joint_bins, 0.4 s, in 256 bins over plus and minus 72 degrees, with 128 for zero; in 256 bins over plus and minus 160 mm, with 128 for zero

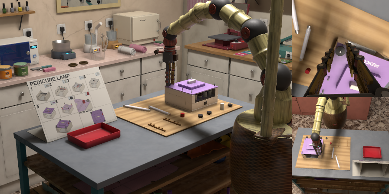R joints 15 38 21 61 0 60 149, 744 -193 140, 1 0 -100, 28 -96 0, 33. Torso joints 264. Base. Camera -692 1731 844, 61 -73 -31, -77 -64 0

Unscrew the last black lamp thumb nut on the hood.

128 128 128 128 128 128 128 35 128 128 128 128
